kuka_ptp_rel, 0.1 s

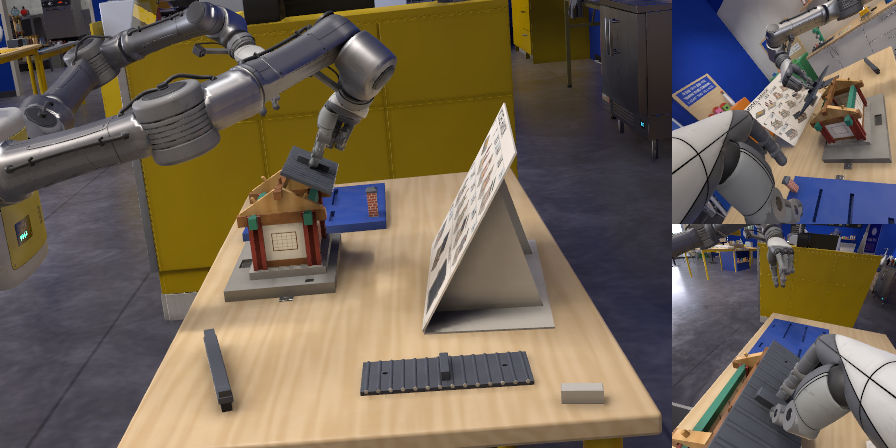R joints 95 36 -66 61 138 -85 -26, 651 -3 193, -48 6 -88, 10 100 1, 0, tips 17 38 134, 17 60 136, 7 48 68, -11 47 60. L joints 58 102 -37 110 135 -55 -31, 559 380 240, 16 -22 -96, -55 79 -27, 28, tips 14 -20 134, 17 -81 135, 7 -47 80, -11 -43 71. Torso joints 528. Base. Camera 670 -1641 536, 0 96 -27, 99 -3 -11

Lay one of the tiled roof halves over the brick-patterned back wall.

R: PTP_REL {A1 -0.44, A2 -1.52, A3 0.14, A4 -1.43, A5 -0.24, A6 0.12, A7 -0.09}
L: PTP_REL {A1 0.01, A2 0.01, A3 0.00, A4 0.09, A5 -0.06, A6 0.05, A7 0.07}
